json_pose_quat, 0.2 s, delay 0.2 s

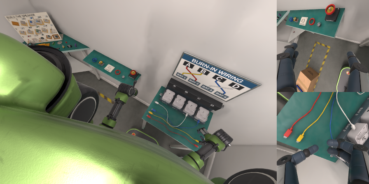R 364 -362 90, 35 27 -90, 65 62 44, 19, tips 0 -19 129, 12 18 131, -12 18 130. L 416 290 181, 37 51 -77, 19 -86 -48, 126, tips 0 75 145, 12 -74 147, -12 -74 147. Base. Camera 86 28 998, 38 20 -90, 46 -89 0
{"right": {"position": [0.364, -0.362, 0.090], "rotation": [0.110, 0.390, 0.892, 0.199], "gripper": 0.019, "thumb": [0.000, -0.019, 0.129], "index": [0.012, 0.018, 0.131], "middle": [-0.012, 0.018, 0.130]}, "left": {"position": [0.416, 0.290, 0.181], "rotation": [0.264, -0.940, -0.043, -0.211], "gripper": 0.126, "thumb": [0.000, 0.075, 0.145], "index": [0.012, -0.074, 0.147], "middle": [-0.012, -0.074, 0.147]}, "base": [0.000, 0.000, 0.000]}

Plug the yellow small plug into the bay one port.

{"right": {"position": [0.333, -0.373, 0.083], "rotation": [0.098, 0.535, 0.832, 0.106]}}
